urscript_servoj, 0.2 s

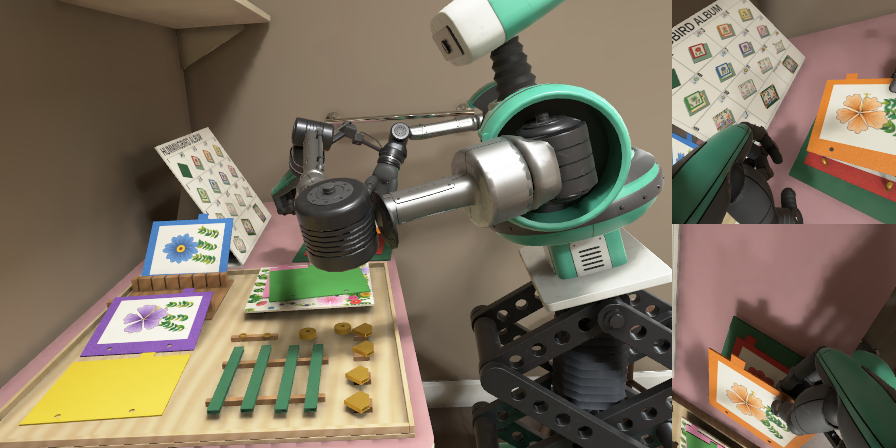R joints 105 113 -96 128 118 -58 103, 409 -302 72, 28 92 -27, 16 -32 -93, 0, tips 16 42 124, 21 53 126, 4 51 124, -12 48 121, -27 49 108. L joints 93 24 -72 106 65 -70 45, 496 -104 96, -13 -17 -98, -77 63 0, 18, tips 17 -24 107, 17 -70 108, 7 -43 74, -10 -41 66, -21 -39 60. Torso joints 133. Base. Camera 243 989 385, 17 -95 -26, -99 -16 -7
servoj([1.8317, 1.9725, -1.6733, 2.2340, 2.0511, -1.0202, 1.7944]) # right
rq_move(255) # right
set_thumb([0.016, 0.042, 0.124]) # right
set_index([0.021, 0.053, 0.126]) # right
set_middle([0.004, 0.051, 0.124]) # right
set_ring([-0.012, 0.048, 0.121]) # right
set_little([-0.027, 0.049, 0.108]) # right
servoj([1.6235, 0.4122, -1.2575, 1.8503, 1.1423, -1.2170, 0.7845]) # left
rq_move(207) # left
set_thumb([0.017, -0.024, 0.107]) # left
set_index([0.017, -0.070, 0.108]) # left
set_middle([0.007, -0.043, 0.074]) # left
set_ring([-0.010, -0.041, 0.066]) # left
set_little([-0.021, -0.039, 0.060]) # left
set_torso([0.133])
set_base([0.000, 0.000, 0.0000])

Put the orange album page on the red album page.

servoj([1.7968, 1.9734, -1.6677, 2.3156, 1.9440, -0.9242, 1.9088]) # right
set_thumb([0.017, 0.078, 0.103]) # right
set_index([0.018, 0.027, 0.112]) # right
set_middle([0.004, 0.044, 0.121]) # right
set_ring([-0.011, 0.043, 0.118]) # right
servoj([1.6238, 0.4111, -1.2575, 1.8488, 1.1429, -1.2174, 0.7844]) # left
rq_move(205) # left
set_thumb([0.017, -0.023, 0.107]) # left
set_index([0.017, -0.071, 0.108]) # left
set_middle([0.007, -0.043, 0.075]) # left
